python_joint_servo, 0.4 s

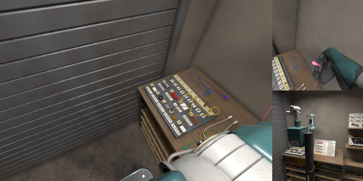R joints -16 81 90 69 43 -109 8, 228 -752 1417, 19 9 -98, 50 -86 1, 2, tips 19 34 107, 19 56 107, 6 46 63, -10 43 55, -22 42 50. Torso joints 878. Base. Head -25 52. Camera 121 -40 1592, 56 -26 -79, -42 -91 0
arm.servo_j([-0.271, 1.418, 1.572, 1.210, 0.744, -1.895, 0.132])
arm.gripper.move(0.002)
arm.move_thumb(0.019, 0.034, 0.107)
arm.move_index(0.019, 0.056, 0.107)
arm.move_middle(0.006, 0.046, 0.063)
arm.move_ring(-0.010, 0.043, 0.055)
arm.move_little(-0.022, 0.042, 0.050)
torso.move(0.878)
base.move(0.000, 0.000, 0.000)
head.move(-0.437, 0.906)

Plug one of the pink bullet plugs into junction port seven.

arm.servo_j([-0.270, 1.418, 1.574, 1.212, 0.743, -1.897, 0.131])
arm.gripper.move(0.001)
arm.move_thumb(0.020, 0.039, 0.105)
arm.move_index(0.020, 0.048, 0.102)
arm.move_ring(-0.011, 0.042, 0.056)
base.move(0.058, 0.002, 0.000)
head.move(-0.436, 0.906)
